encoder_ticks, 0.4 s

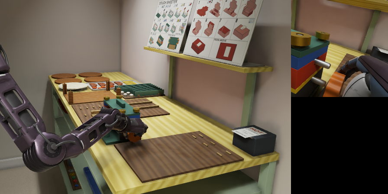R joints 13 32 -15 96 24 -42 47, 572 -220 56, 38 39 -84, 91 -33 26, 51, tips 14 7 105, 20 71 105, 5 70 105, -9 36 47, -18 35 42. Torso joints 752. Base. Camera -124 -973 486, 68 68 -26, 71 -70 3
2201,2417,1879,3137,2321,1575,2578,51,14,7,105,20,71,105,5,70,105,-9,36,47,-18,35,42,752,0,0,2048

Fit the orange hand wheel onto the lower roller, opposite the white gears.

2205,2420,1875,3130,2342,1589,2573,36,16,33,100,19,58,104,5,58,103,-9,35,47,-18,34,43,752,0,0,2048
